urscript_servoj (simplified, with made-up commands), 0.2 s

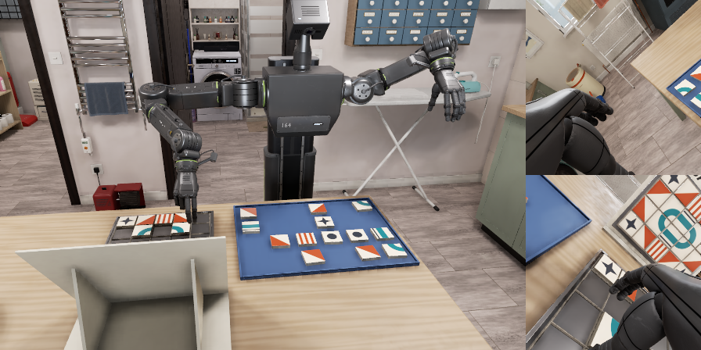R joints 96 91 -110 120 58 -49 43, 452 -388 928, -1 0 -100, 100 -2 -1, 68, tips 13 -1 105, 20 79 106, 6 80 106, -8 34 54, -18 33 48. L joints 9 113 18 123 100 -70 41, 418 323 1187, 0 0 -100, -100 -1 0, 81, tips 13 10 103, 18 -89 104, 3 -90 105, -11 -90 102, -24 -88 86. Torso joints 716. Base. Camera 1355 -296 1475, -89 11 -44, 12 99 0
right: servoj([1.6783, 1.5816, -1.9185, 2.1009, 1.0131, -0.8500, 0.7522])
right: rq_move(41)
right: set_thumb([0.013, -0.001, 0.105])
right: set_index([0.020, 0.079, 0.106])
right: set_middle([0.006, 0.080, 0.106])
right: set_ring([-0.008, 0.034, 0.054])
right: set_little([-0.018, 0.033, 0.048])
left: servoj([0.1565, 1.9646, 0.3090, 2.1521, 1.7512, -1.2141, 0.7108])
left: rq_move(0)
left: set_thumb([0.013, 0.010, 0.103])
left: set_index([0.018, -0.089, 0.104])
left: set_middle([0.003, -0.090, 0.105])
left: set_ring([-0.011, -0.090, 0.102])
left: set_little([-0.024, -0.088, 0.086])
set_torso([0.716])
set_base([0.000, 0.000, 0.0000])

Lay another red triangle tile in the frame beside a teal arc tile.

right: servoj([1.6634, 1.4540, -1.9367, 2.2610, 0.8255, -0.9764, 1.0889])
right: rq_move(40)
right: set_ring([-0.008, 0.034, 0.056])
right: set_little([-0.017, 0.033, 0.049])
left: servoj([0.1622, 1.9573, 0.3027, 2.1588, 1.7447, -1.2152, 0.7141])
set_torso([0.719])
set_base([0.000, 0.000, -0.0001])
